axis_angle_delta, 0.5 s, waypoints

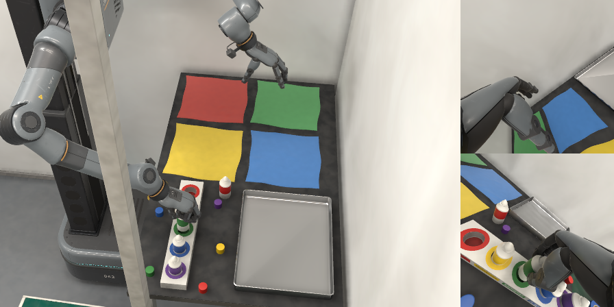R 389 -436 95, 0 0 -100, 100 0 0, 30, tips 17 22 123, 26 69 125, 6 69 124, -13 42 56. L 602 -75 344, 0 0 -100, -100 0 0, 96, tips 17 13 122, 29 -106 123, 6 -107 125, -18 -107 121. Base. Camera 587 -1446 1492, -4 68 -74, 100 9 2

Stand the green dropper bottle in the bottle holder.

right position: 0.1 -0.1 -1.2; rotation: -0.87 -0.41 -0.28 0.1; gripper: 1.6; thumb: 0.1 1.3 -0.3; index: -0.1 -0.8 -0.2; middle: 0.0 -0.7 -0.2; ring: 0.0 0.0 0.0
base: 0.0 0.0 0.0
